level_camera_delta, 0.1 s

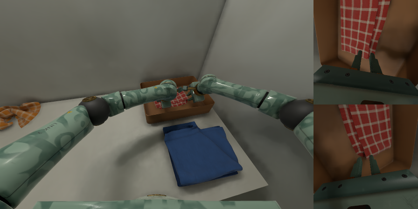R 214 488 491, -14 87 46, -18 -48 86, 22. L 39 487 449, -5 87 48, 18 48 -86, 23. Base. Head 0 49. Camera 552, 0 75 66, 100 0 0

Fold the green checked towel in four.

R501474498494500499502 L500472499494500499503 B500500500
